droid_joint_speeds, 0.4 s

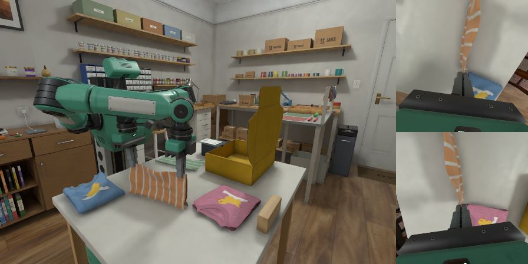R joints 113 25 -115 70 -65 86 -154, 707 -191 123, -5 -1 -100, -22 97 0, 2. L joints 107 -15 -94 72 102 -88 -82, 510 -237 120, 10 2 -100, 21 -98 0, 2. Torso joints 474. Base. Camera 1094 -590 401, -60 76 -25, 78 62 0

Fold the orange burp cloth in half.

[0.08, 0.01, 0.04, 0.01, 0.03, 0.10, 0.01, 1.00, 0.08, 0.00, 0.09, -0.02, 0.05, -0.09, 0.00, 1.00, -0.002, 0.000, 0.000, 0.000]
